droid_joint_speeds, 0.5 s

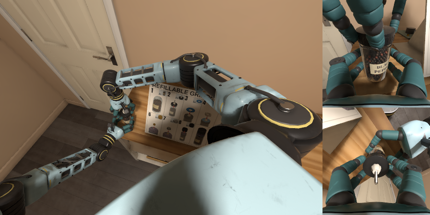R joints 72 23 -91 81 -105 80 149, 497 -76 993, 0 0 -100, 0 100 0, 43, tips 19 -30 130, 19 29 130, -19 31 130, -19 -31 130. L joints 56 16 -120 65 79 37 83, 495 -75 929, 48 -86 -18, -88 -48 0, 49, tips 19 31 130, 19 -34 131, -19 -34 131, -19 32 131. Torso joints 869. Base. Head -35 57. Camera 110 -40 1556, 45 -31 -84, -57 -82 0

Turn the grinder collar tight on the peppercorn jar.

[0.00, 0.00, -0.01, 0.00, 0.00, 0.00, -0.07, 0.49, -0.001, -0.012, 0.002, 0.000, 0.011, 0.002, 0.000, 0.009, 0.002, 0.000, -0.009, 0.002, 0.00, 0.00, 0.00, 0.01, 0.00, 0.00, -0.01, 0.69, -0.002, 0.000, 0.002, 0.002, 0.000, 0.000, 0.002, 0.000, 0.000, 0.002, 0.001, 0.001, 0.000, 0.000, 0.000, 0.000, 0.00, 0.00]
